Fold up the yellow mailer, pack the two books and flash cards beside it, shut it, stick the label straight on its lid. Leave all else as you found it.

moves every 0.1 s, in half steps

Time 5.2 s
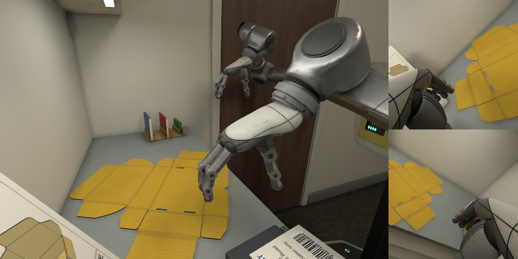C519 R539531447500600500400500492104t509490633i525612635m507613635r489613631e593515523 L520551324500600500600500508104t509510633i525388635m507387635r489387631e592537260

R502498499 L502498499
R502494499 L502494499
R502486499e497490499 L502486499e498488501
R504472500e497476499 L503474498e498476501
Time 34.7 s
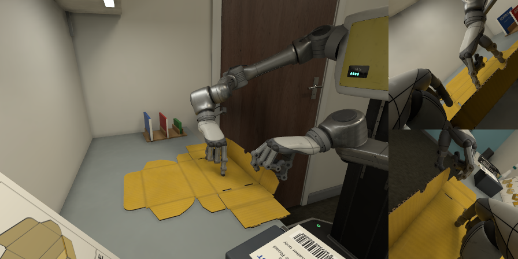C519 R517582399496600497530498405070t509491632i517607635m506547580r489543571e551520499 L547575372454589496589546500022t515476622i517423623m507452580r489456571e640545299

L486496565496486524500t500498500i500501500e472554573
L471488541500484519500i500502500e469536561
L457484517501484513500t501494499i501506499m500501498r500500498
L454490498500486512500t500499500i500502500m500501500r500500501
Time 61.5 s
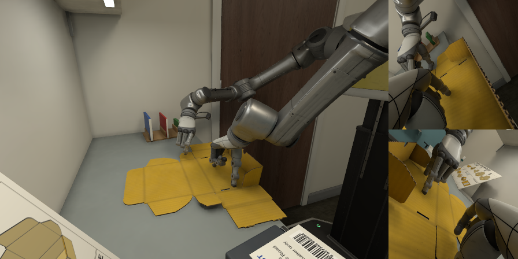C519 R490583423482594470499469405029t514518622i517580623m507547580r489544571e566537514 L522583386491600498543502410072t509509632i516388634m507453580r489456571e586473325

R505488485493498500500
R505482490489498502500t501504500
R504478491487500501500t501507500
R504478491487500501500t502509499
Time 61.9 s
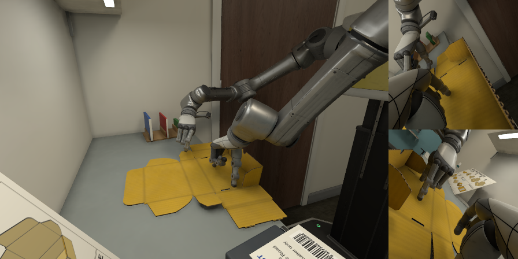C519 R490579422482591463500462408033t514514623i517580623m507547580r489544571e567537515 L522583386491600498543502410072t509509632i516389634m507453580r489456571e586473324

R505480490488498500500t502511499
R506480487487498501500t502512499
R507478484486498499500t502513498
R508478483486498499500t503514498
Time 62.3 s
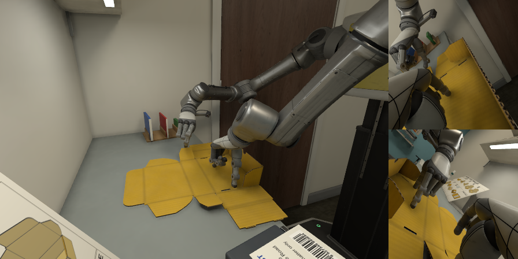C519 R491574420482587455502454411031t514516622i517580623m507547580r489544571e568538515 L522583386491600498543502410072t509510632i516389634m507453580r489456571e586473324

R508480483486498499500t503515498
R508490486488498500500
R507502489t502512499
Rt501507500 Li503513503
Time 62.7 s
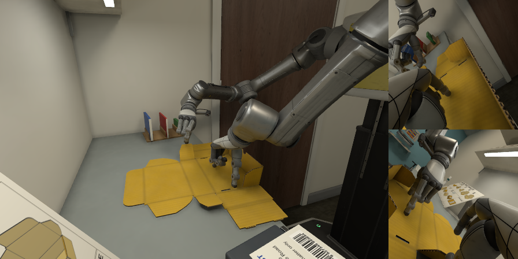C519 R491571419482584450503449414018t516529619i517580623m507547580r489544571e568539515 L522583386491600498543502410072t509510632i516389634m507453580r489456571e586473324

Rt500502501
Rt500498503
Rt499495503
Rt499494503
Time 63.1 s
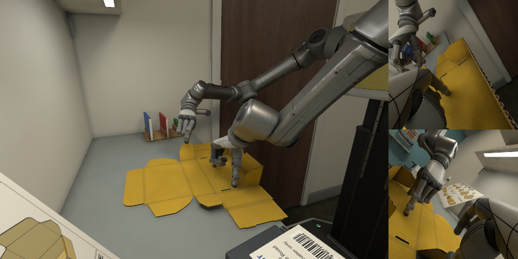C519 R491571419482584449503449414019t516528620i517580623m507547580r489544571e568539515 L522583386491600498543502410072t509510632i516389634m507453580r489456571e586473324

Rt499493504
Rt499494504
Rt499496503
Rt500499502
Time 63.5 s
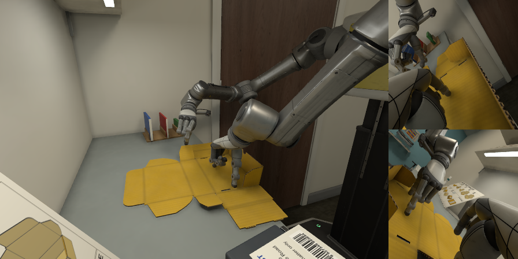C519 R491571420482584450503449414031t514517623i517580623m507547580r489544571e568539515 L522583386491600498543502410072t509510632i516389634m507453580r489456571e586474324

Rt500503501
Rt501505501 Li504513503
Rt501508500
Rt502509500
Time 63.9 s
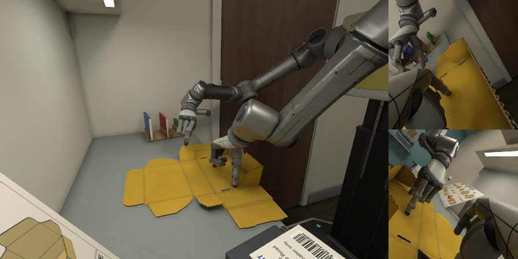C519 R491571420482585450503450414032t514516623i517580623m507547580r489544571e568539515 L522583386491600498543502410072t509510632i516389634m507453580r489456571e586474324

Rt502510499
Rt502510499
Rt502510499
Rt502509500
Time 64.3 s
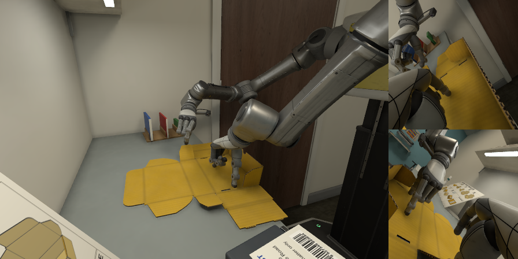C519 R491571420482585450503450414026t515521622i517580623m507547580r489544571e568539515 L522583386491600498543502410072t509510632i516389634m507453580r489456571e586474324

hold
hold
hold
hold
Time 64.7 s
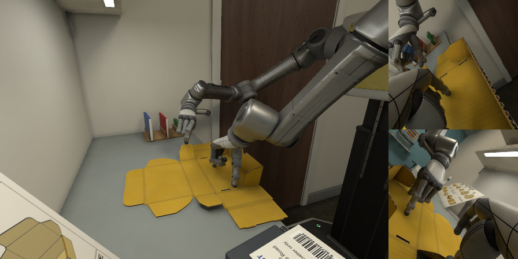C519 R491571420482584450503449414023t515524621i517580623m507547580r489544571e568539515 L522583386491600498543502410072t509510632i516389634m507453580r489456571e586474324

Rt500503502
Rt500502502
Rt500501502
Rt500500502
